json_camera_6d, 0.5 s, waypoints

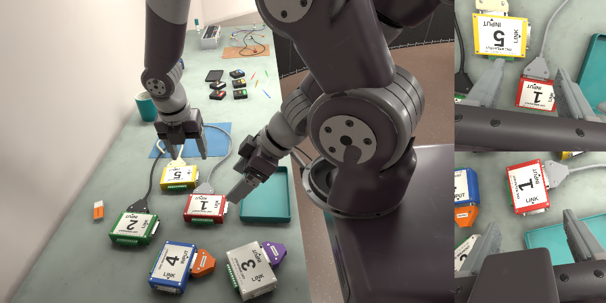R 22 67 642, -50 61 61, 19 -62 77, 83. L -93 3 716, 13 65 75, 99 -2 -15, 64. Camera 555, -10 -79 -61
{"right": {"position": [0.022, 0.067, 0.642], "rotation": [-0.847, -0.496, -0.191, 0.188, -0.615, 0.766], "gripper": 0.083}, "left": {"position": [-0.093, 0.003, 0.716], "rotation": [0.084, -0.756, 0.649, 0.988, -0.022, -0.153], "gripper": 0.064}}

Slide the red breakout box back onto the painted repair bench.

{"done": true}
